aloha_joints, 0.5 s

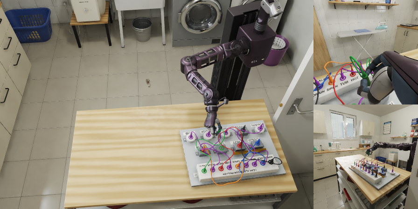R joints 55 89 -49 99 57 -45 93, 528 -481 178, 61 30 -73, 53 -84 10, 1, tips 15 29 90, 16 47 92, 6 38 53, -8 36 47, -18 35 43. Torso joints 635. Base. Camera 1162 -1000 1427, -58 18 -79, 33 94 -3
[0.952, 1.562, -0.858, 1.728, 0.992, -0.793, 1.622, 0.02, 0.015, 0.029, 0.090, 0.016, 0.047, 0.092, 0.006, 0.038, 0.053, -0.008, 0.036, 0.047, -0.018, 0.035, 0.043, 0.635, 0.000, 0.000, 0.000]

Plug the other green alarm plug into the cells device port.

[0.793, 1.548, -0.978, 1.760, 0.589, -0.537, 2.130, 0.00, 0.017, 0.035, 0.087, 0.017, 0.040, 0.087, 0.006, 0.038, 0.053, -0.008, 0.035, 0.047, -0.018, 0.035, 0.043, 0.635, 0.000, 0.000, 0.000]
